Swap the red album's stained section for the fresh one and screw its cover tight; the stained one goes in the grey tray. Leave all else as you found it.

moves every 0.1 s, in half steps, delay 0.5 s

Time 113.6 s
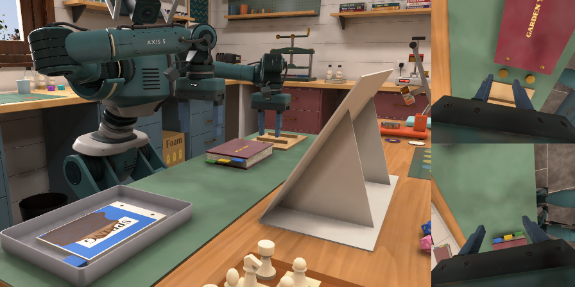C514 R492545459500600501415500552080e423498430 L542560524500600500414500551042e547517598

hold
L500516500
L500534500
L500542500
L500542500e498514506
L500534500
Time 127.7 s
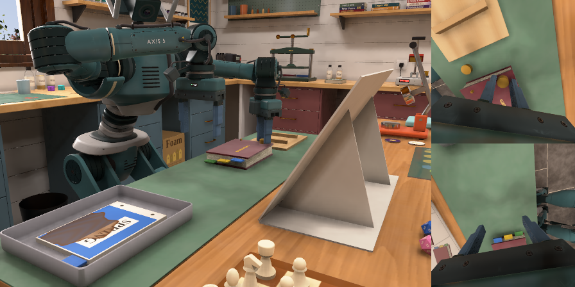C514 R492545459500600501415500552080e423497430 L536563514500600500550500413029e546515589

L500500500500382500500e500500500
L501500503500382500500
L500500500500384500500
L500500500500384500500
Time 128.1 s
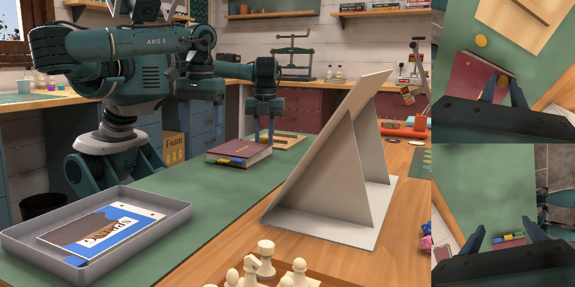C514 R492545459500600501415500552080e423497430 L536562514501600500599499484029e546516589

L500500500498382499500
L500500500498382499500e499508502
L500500500500382500500
L500500500500384500500
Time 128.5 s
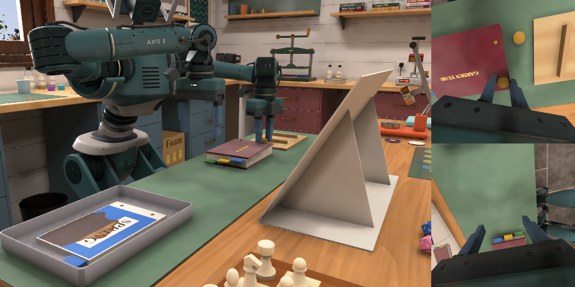C514 R492545459500600501415500552080e423497430 L536562514500600500574500567029e545517588

L500500500498384499500e499508502
L500500500498384499500
L500500500500400500490
L498502499500482500500
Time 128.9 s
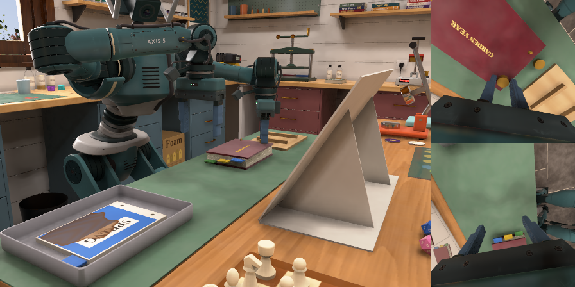C514 R492545459500600501415500552080e423497430 L537562514500600500494500600029e545519588

L500500500500570500500e502492504
L500500500500610500500
L500500500500616500500
L498500499502618501500e503484502
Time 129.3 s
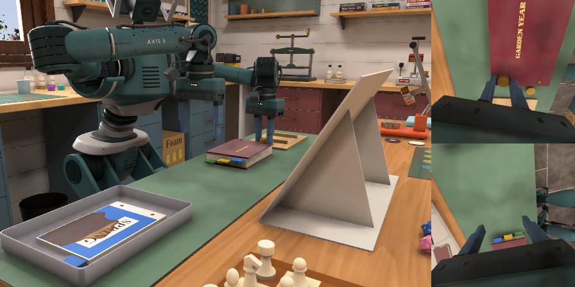C514 R492545459500600501415500552080e423497430 L537562514500600500420500560028e545521588

L498500499502618501500
L499500502502616501500
L499500502502616501500
L500500500500618500500
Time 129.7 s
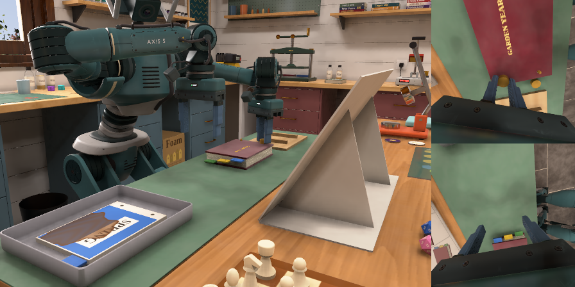C514 R492545459500600501415500552080e423497430 L537562514500600500457500591023e545521588

L500500500500618500500e502488501
L500500500501616498500
L500500500501616498500
L502500501502618501500
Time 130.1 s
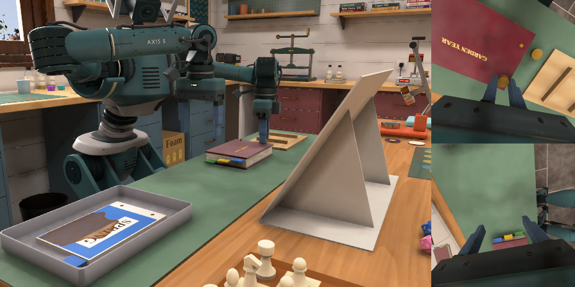C514 R492545459500600501415500552080e423498430 L536562514500600500544500590023e545518588

L502500501502616501500
L502500501501616498500e502488501
L500500500500616500500
L502500501500618500500
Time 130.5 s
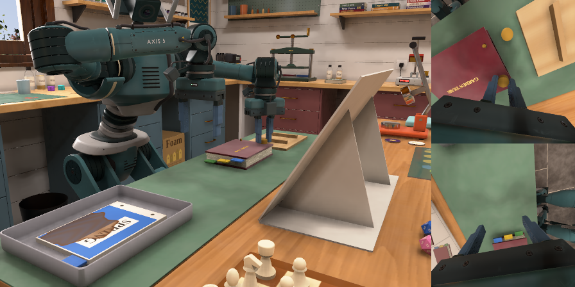C514 R492545459500600501415500552080e423497430 L536562514500600500597500522023e545517589

L502500501500618500500
L503500499501618498500
L501500498501616498500e500492500
L500500500500616500500
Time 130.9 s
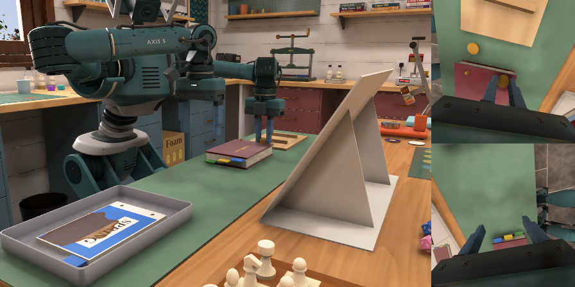C514 R492545459500600501415500552080e423498430 L536563514500600500579500438023e546515589

L500500500500618500500
L500500500500618500500
L498500499502616501500e501492496
L498500499502616501500
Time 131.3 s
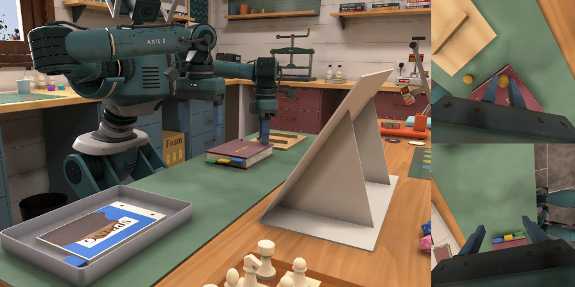C514 R492545459500600501415500552080e423498430 L536563514500600500501500400023e546515589

L498500499500602500510
L498500499500520500506
L500502500500430500500e500496500
L500502500498390499500
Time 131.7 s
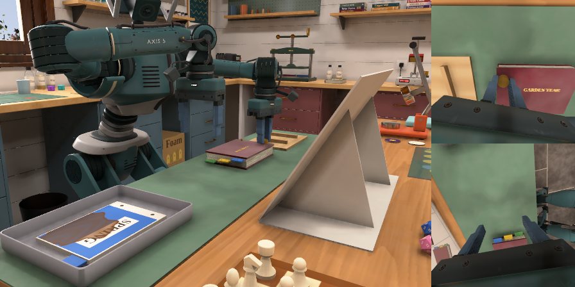C514 R492545459500600501415500552080e423498430 L537563514500600500417500445023e546513589

L500500500498382499500
L500500500500384500500
L500500500500382500500
L500500500500382500500e500500500
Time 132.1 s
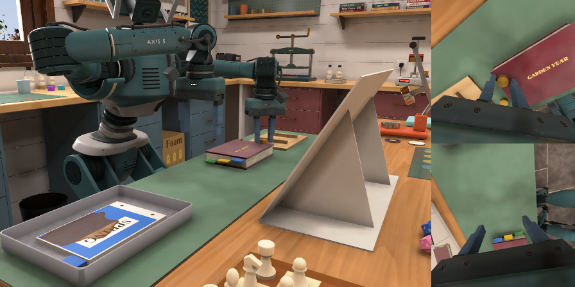C514 R492545459500600501415500552080e423498430 L536563514500600500405500469029e546513589

L500500500500384500500
L500500500498384499500
L500500500498382499500
L500500500500382500500
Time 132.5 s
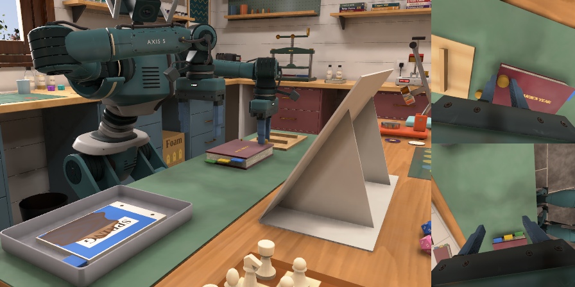C514 R492545459500600501415500552080e423497430 L536563514500600500464500407029e546514589

L500500500500384500500e500500500
L500500500500384500500
L502500501500382500500
L500500500498382499500
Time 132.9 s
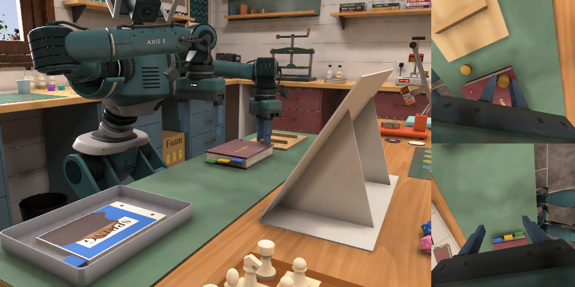C514 R492545459500600501415500552080e423498430 L536563514500600500550500413029e546515589

L500500500498384499500
L500500500499384502500e499506502
L500500500499382502500
L500500500500382500500
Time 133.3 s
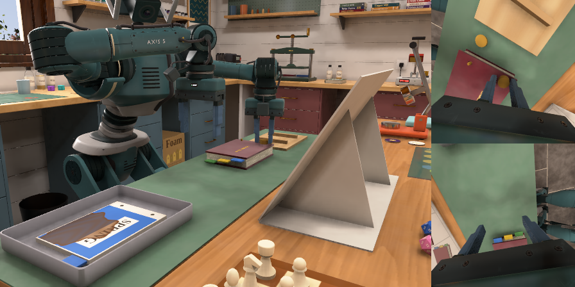C514 R492545459500600501415500552080e423498430 L536563514500600500599500484029e546516589

L500502500500384500500e499504497
L500500500498384499500
L500500500498382499500
L500500500500384500500
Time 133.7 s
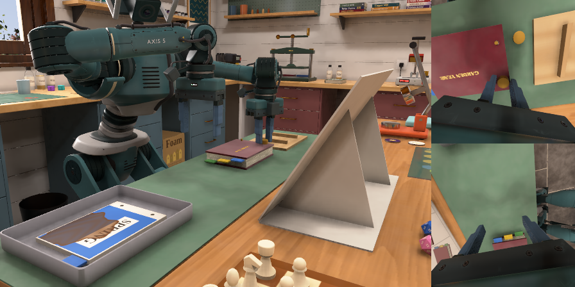C514 R492545459500600501415500552080e423497430 L537563514500600500566500575029e545518589

L500500500500384500500
L500500500500382500500e498506499
L498500499500392500500
L498500499498434499500
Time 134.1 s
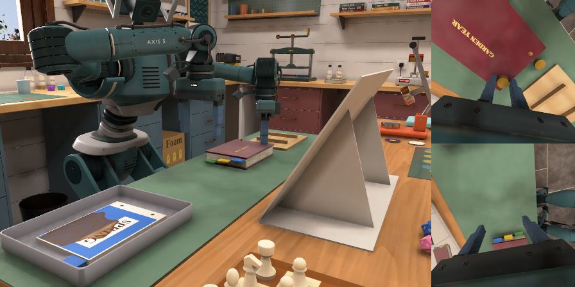C514 R492545459500600501415500552080e423498430 L536563514500600500494500600029e545519588

L500500500500476500500
L502500501500496500500
L500500500
L500500500500508500490
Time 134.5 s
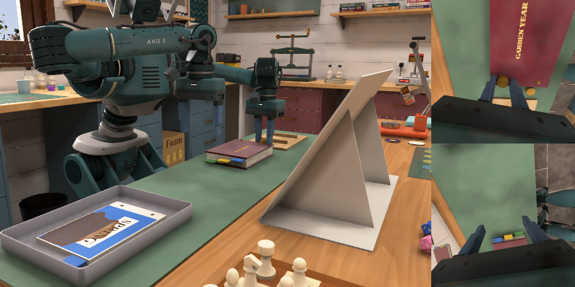C514 R492545459500600501415500552080e423497430 L537563514500600501419500559029e545521588

L500500500500550500500
L499500502500594500500
L499500502500614500500e503486502
L500500500502616501500
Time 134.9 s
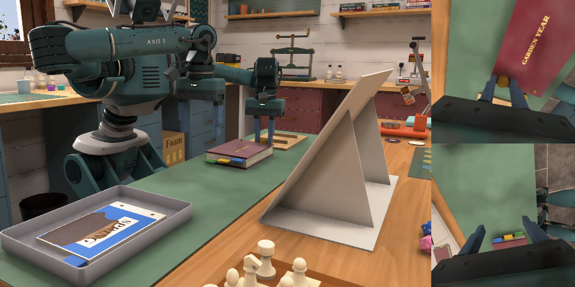C514 R492545459500600501415500552080e423497430 L537563514500600500409500542029e544522588

L500500500502616501500
L500500500500618500500
L500500500500618500500e502490501
L500500500500616500500
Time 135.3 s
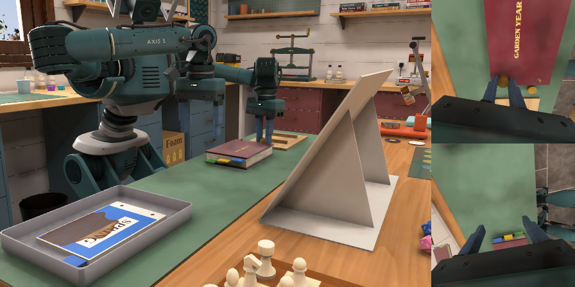C514 R492545459500600501415500552080e423497430 L537563514500600500438500579023e545522588

L500500500500616500500
L500500500503618499500
L500500500503618499500e502488501
L500500500500616500500
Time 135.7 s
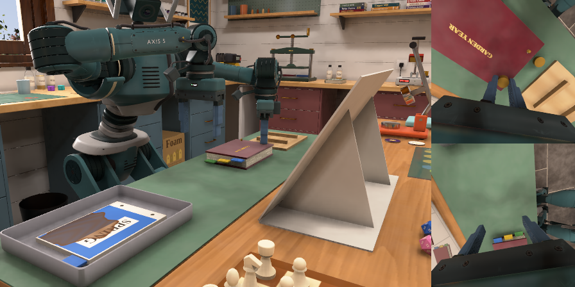C514 R492545459500600501415500552080e423497430 L536563514500600500523500597023e545519588

L500500500500616500500
L500500500500618500500
L500500500500618500500e502488501
L500500500500616500500
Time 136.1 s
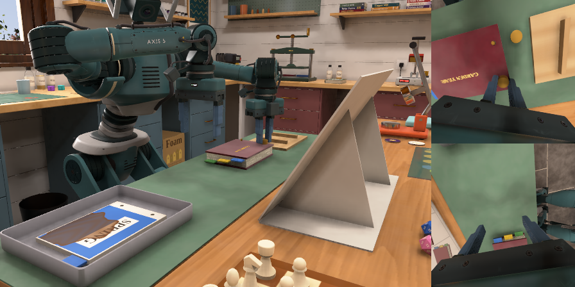C514 R492545459500600501415500552080e423497430 L536563514500600500590500543023e545518589

L500500500501616498500
L500500500501618498500
L500500500502618501500
L500502500502618501500e500494500
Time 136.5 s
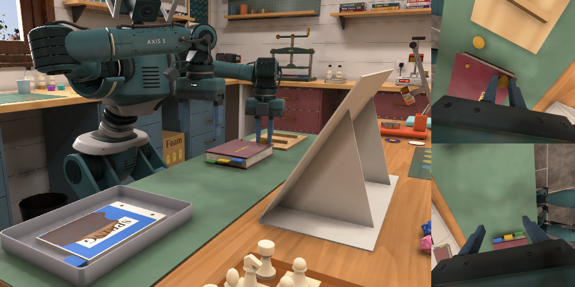C514 R492545459500600501415500552080e423497430 L536563514500600500590500457023e546516589

L500502500500616500500
L500502500500616500500
L500502500500618500500
L500502500500618500500e501492496
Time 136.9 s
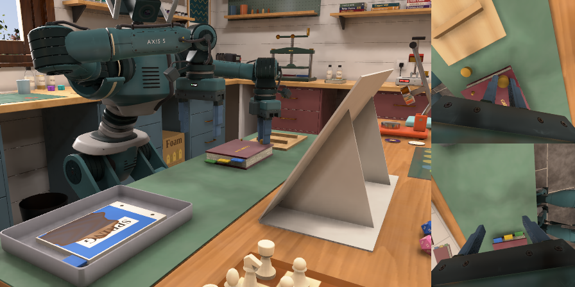C514 R492545459500600501415500552080e423497430 L536563514500600500523500403023e546515589

L500502500501616498500
L500502500501600498510
L500500500500518500506
L500500500500430500500
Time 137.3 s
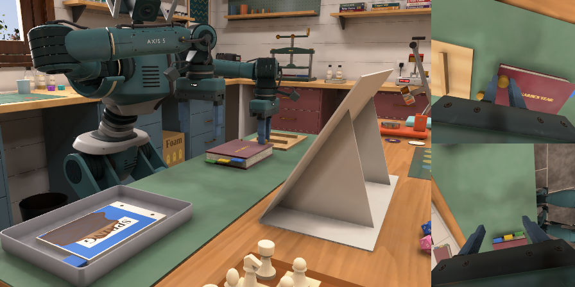C514 R492545459500600501415500552080e423497430 L536563514500600500439499421023e546514589

L500500500500390500500e499500497
L500500500500382500500
L500500500498382499500
L500500500498382499500e500502500
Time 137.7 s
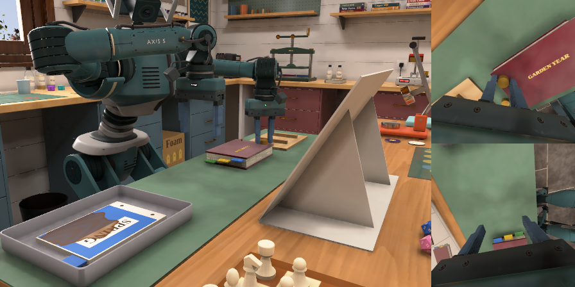C514 R492545459500600501415500552080e423498430 L536563514500600500401500483031e546513589

L500500500500382500500
L500500500500382500500
L500500500500382500500
L500500500500382500500e500500500
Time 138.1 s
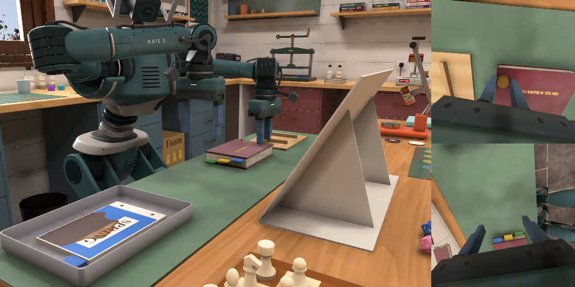C514 R492545459500600501415500552080e423497430 L536563514500600500444500417029e546513589

L500500500498382499500
L500500500498382499500
L500500500499382502500
L500500500499382502500
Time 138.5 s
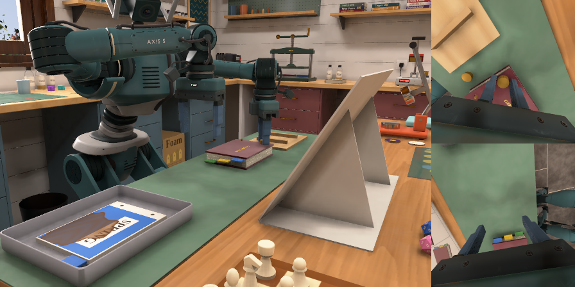C514 R492545459500600501415500552080e423497430 L536563514500600500531500405029e546515589

L500500500500382500500e499500497
L500500500500382500500
L500500500500384500500
L500502500500382500500
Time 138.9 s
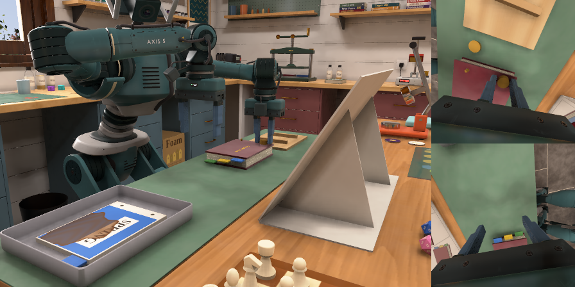C514 R492545459500600501415500552080e423498430 L536563514500600500594500465029e546516589

L500500500498382499500
L500500500498382499500e500502500
L500500500500382500500
L500500500500390500500
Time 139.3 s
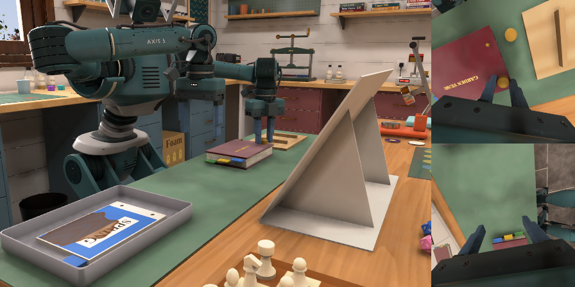C514 R492545459500600501415500552080e423497430 L536563514500600500586500551029e545517589

L500500500500432500500
L500500500500478500500
hold
hold
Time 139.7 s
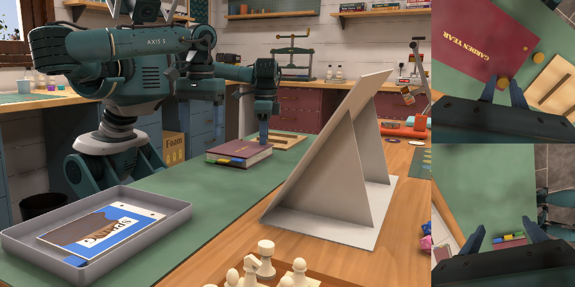C514 R492545459500600501415500552080e423498430 L537563514500600500513500599029e545519588

L500500500500550500489
L500500500500600500500
L500500500500616500500
L500500500500618500500e502488504
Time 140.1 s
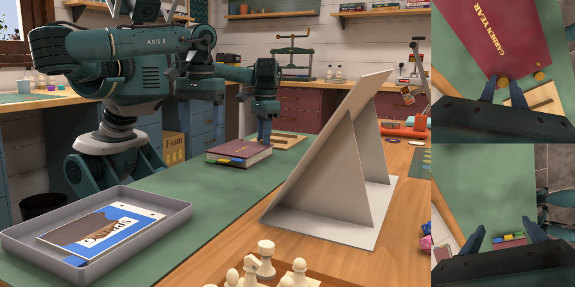C514 R492545459500600501415500552080e423498430 L536563514500600501472500596029e545520588

L500500500502620501500
L500502500502618501494
L500502500500618500500
L500502500500618500500e502488501
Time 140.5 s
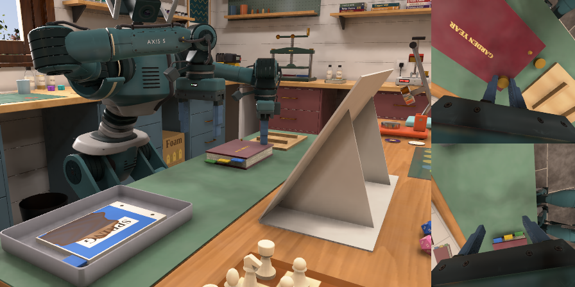C514 R492545459500600501415500552080e423498430 L536563514500600500520500598023e545520588

L500504500500618500500
L500504500500618500500
L498504499503618499500
R500500500 L498504499503614499500
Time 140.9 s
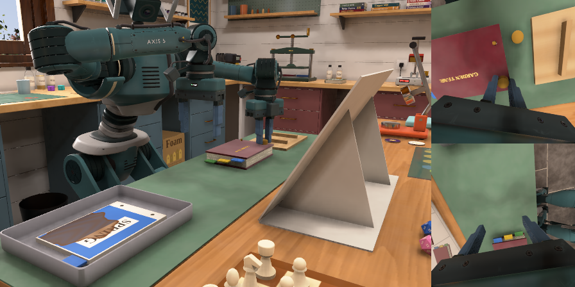C514 R492545459500600501415500552080e423497430 L536563514500600500589500545023e545518589

L498504499500600500500
L498504499499584502500e502492501
L498504499502574501500
L498504499502572501500
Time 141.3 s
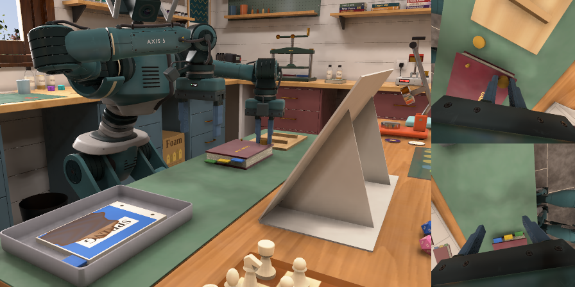C514 R492545459500600501415500552080e423497430 L537563514500600499591500458023e546516589

L498504499500574500500
L497504501500570500500
L500500500500488500500
hold
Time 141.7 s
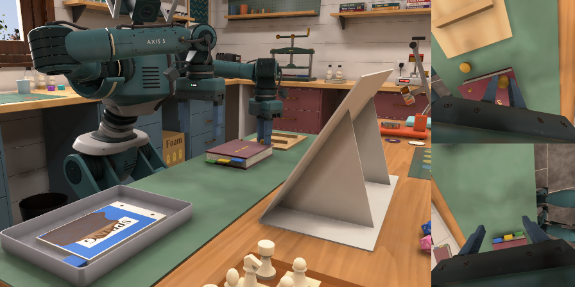C514 R492545459500600501415500552080e423498430 L537563514500600500535500406023e546514589

hold
L500500500500498500500
hold
L500500500500502500500
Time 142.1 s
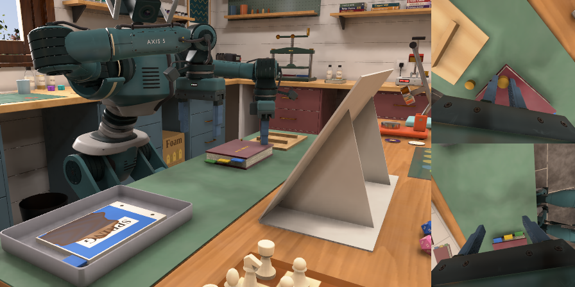C514 R492545459500600501415500552080e423498430 L537563514500600500497500400023e546514589

L500502500500518500500
L500504500500532500500
L500504500500524500500
L500504500500510500500
hold
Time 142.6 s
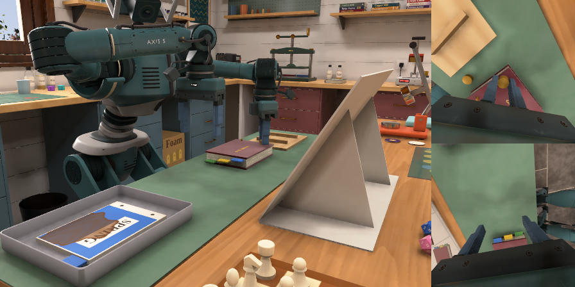C514 R492545459500600501415500552080e423498430 L537563514500600500513500401023e546515589

hold
L500502500500502500515
L500496500
L497482505
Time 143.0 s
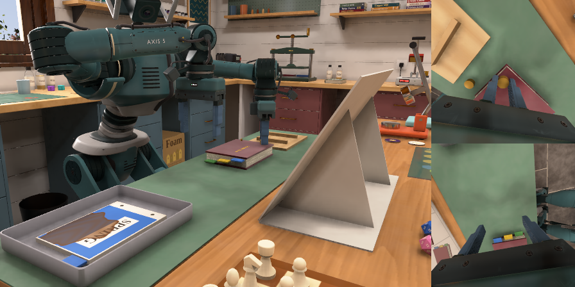C514 R492545459500600501415500552080e423498430 L537563514500600500498500400023e546515589

L493468510500494500500
L492478516500454500500e504482512
L491492521500412500504
L489498524500392500500
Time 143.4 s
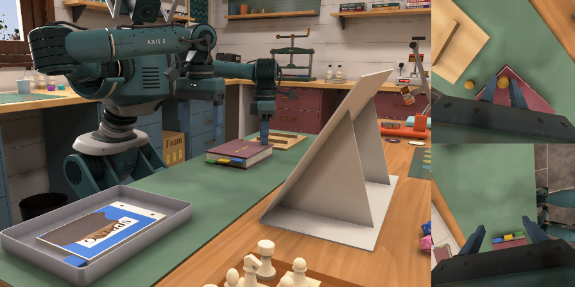C514 R492545459500600501415500552080e423498430 L537563514500600500497500400032e546515589

L487498523499390502500
L489500521499390502500
L490502520500390500500
L490502520500388500500e502498516
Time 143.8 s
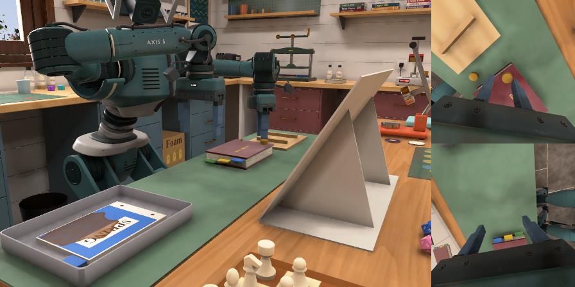C514 R492545459500600501415500552080e423499430 L535559518500600500530500405042e547512592

L490500520500388500500
L490500520500390500500
L491502518499390502500
L492502516499390502500
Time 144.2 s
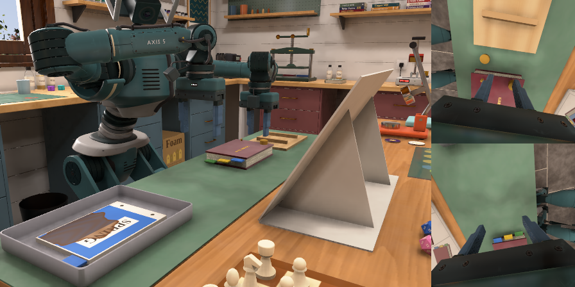C514 R492545459500600501415500552080e423498430 L533559522500600500586500450042e547513595

L490502515500390500500
L491502513500390500500
L493502514500390500500e500502514
L493502514499390502500e500498514
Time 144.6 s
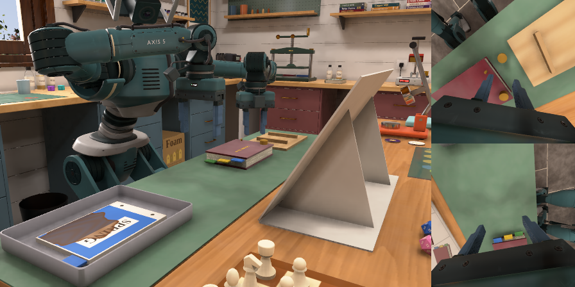C514 R492545459500600501415500552080e423498430 L530559526501600500595500531042e547514599

L492502512499390502500e500502512
L495502508500390500500e500506507
L497502508500390500500e499504504
L496502509500388500500e500504507
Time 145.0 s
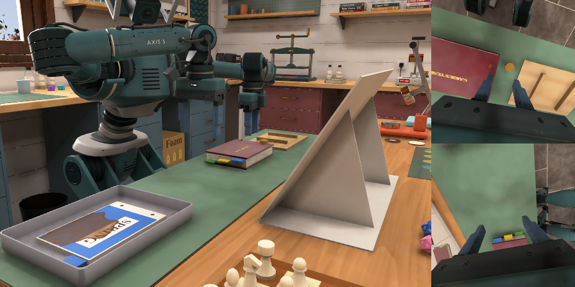C514 R492545459500600501415500552080e423498430 L528559530500600500530500595042e547516602

L495500508500398500500e500502507
L496500507500436500500
L496500507
hold
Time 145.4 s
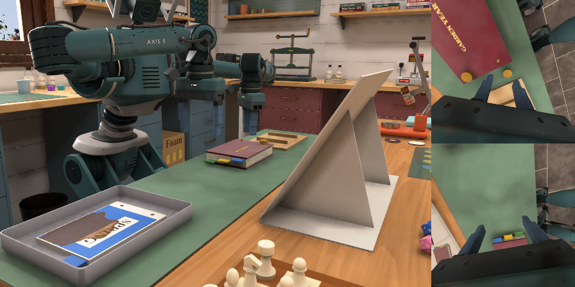C514 R492545459500600501415500552080e423498430 L527560532500600500449500586042e547516604

hold
hold
hold
hold
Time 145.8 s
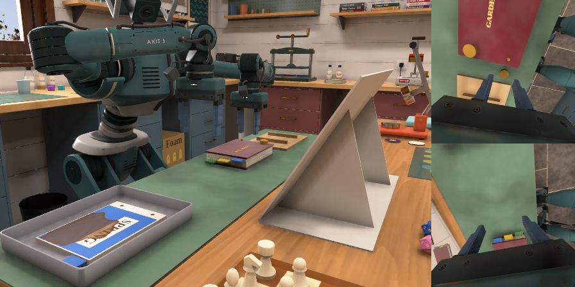C514 R492545459500600501415500552080e423498430 L526560534500600500414500551042e547517605

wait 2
Re502510501 L500516500
L500534500
L499542502
L500540500
L500534500
L500526500498500499474
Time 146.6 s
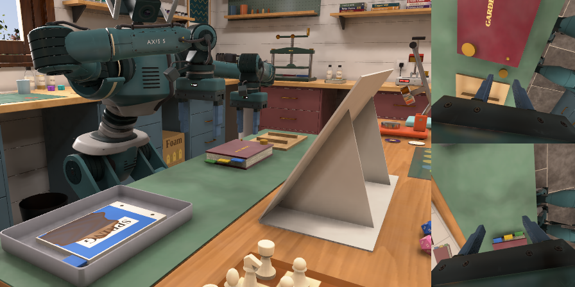C514 R492545459500600501415500552080e423498430 L526560534500600500414500551042e547517605

hold
L499504502
hold
hold
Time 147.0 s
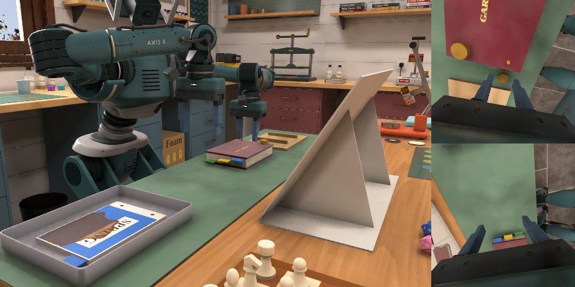C514 R492545459500600501415500552080e423499430 L526568534500600500414500551042e547522606

hold
L500500500502500501492
hold
L500500500500500500500
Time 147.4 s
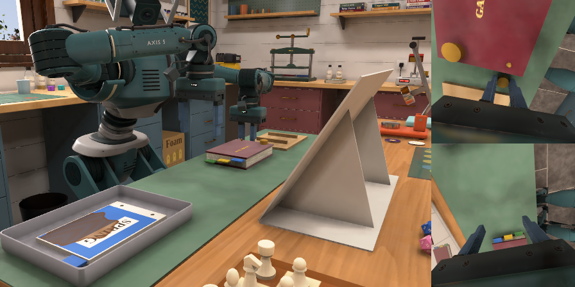C514 R492545459500600501415500552080e423499430 L526571534500600499414501551024e547524607

hold
hold
hold
hold
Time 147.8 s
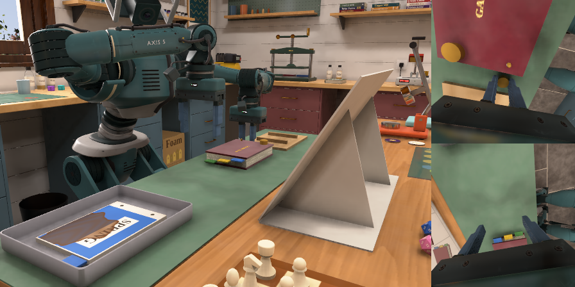C514 R492545459500600501415500552080e423499430 L526571534500600500414500551023e547524606

L500480500
L500456500
L499432497
L497420491500502500500e505454482
L486436474500518500500e503446466
L477460461500532500500e501454455
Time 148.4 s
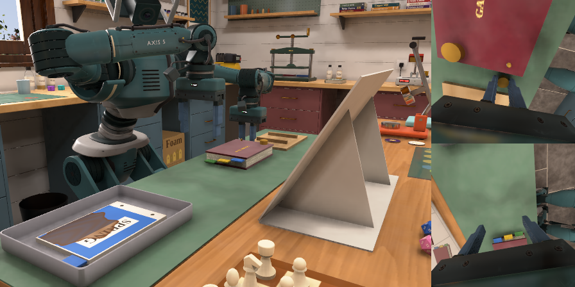C514 R492545459500600501415500552080e423499430 L526571534500600500414500551023e547524606

L477482461500524500500e498474456
L482496469
L492500483
hold
